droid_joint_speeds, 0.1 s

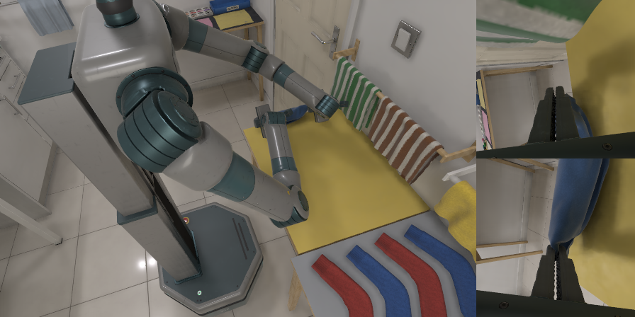R joints 32 8 -76 95 46 -47 73, 406 257 821, 1 77 -64, -1 -64 -77, 4. L joints 55 14 -88 69 22 -108 51, 673 255 822, 23 75 -62, -1 -64 -77, 3. Torso joints 826. Base. Camera 132 -585 1641, 12 63 -77, 95 -30 -9

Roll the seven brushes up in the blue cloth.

[-0.03, 0.04, -0.01, -0.02, 0.02, 0.05, -0.06, 0.97, -0.03, -0.06, -0.01, -0.11, -0.02, 0.05, 0.01, 0.99, 0.000, 0.000, 0.000, 0.00]
